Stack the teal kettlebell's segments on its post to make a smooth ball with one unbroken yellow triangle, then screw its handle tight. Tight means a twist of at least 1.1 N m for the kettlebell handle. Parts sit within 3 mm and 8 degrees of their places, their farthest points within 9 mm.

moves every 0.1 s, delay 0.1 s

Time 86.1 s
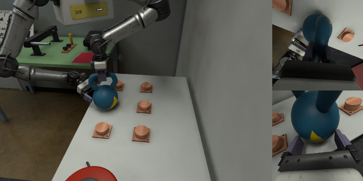C536 R443651443581537455451500413094e338598435 L455618436500600499498499400027e524535463

L496516503501525499500
L496516503501512500500
L496515503501505500500
hold
hold
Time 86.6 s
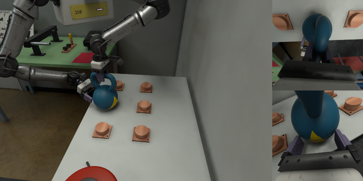C536 R443651443581537455451500413094e338598435 L455618436500600499468499405027e523534462

L496515503501522500500e490503495
L496515503501542500500
L496515503501546500500
L496515503501537499500
L496515503501522499500
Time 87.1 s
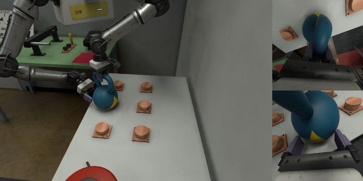C536 R443651443581537455451500413094e338598435 L455618436499600499430499428027e522531461

hold
L496515502
hold
L496515502500505500500
L496515502500522500500
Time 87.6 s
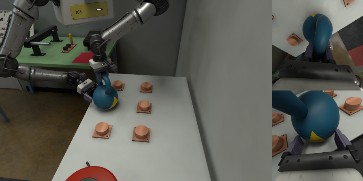C536 R443651443581537455451500413094e338598435 L455618436500600500418500442027e521530461

L496515502500540500500e490502495
L496515502500544500500e490501495
L496515502500539500500e492504496
L496515502501527500500e491508496
Le493509497
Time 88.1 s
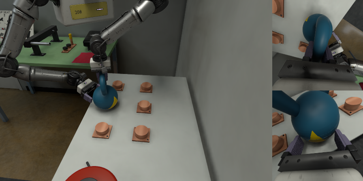C536 R443651443581537455451500413094e338598435 L455618436501600500401500489027e519527460

hold
hold
R507500496 L496511503500506501500
R504498497 L497507502500504500500
R501497498 L498503501500502500500
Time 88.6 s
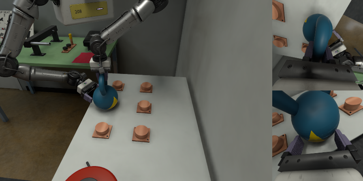C536 R443651443581537454451500413094e338598436 L455618436501600499400501495027e519527460

R499497500 L499500501500501500523
L499499500500500500500
hold
L500499500
hold
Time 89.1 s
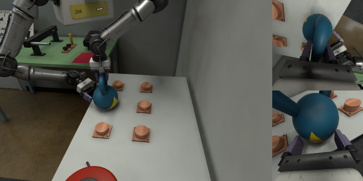C536 R443650443581537455452500412094e337597435 L455618436501600499400501495041e519527460

hold
R499501501 L500500500500500500503
R495499503 L500494500
R490497505 L500486500500500500506
R482493510 L500473501
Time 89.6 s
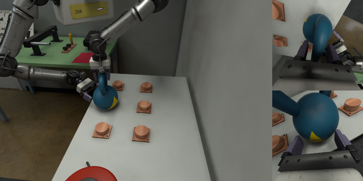C536 R441649444581537455452500412094e335596435 L455616436501600499400501495057e520525460

R475488514 L500462502e504470504
R471484516 L501457507
R472482515 L502460512
R479484512 L503469512
R488490507 L502481508
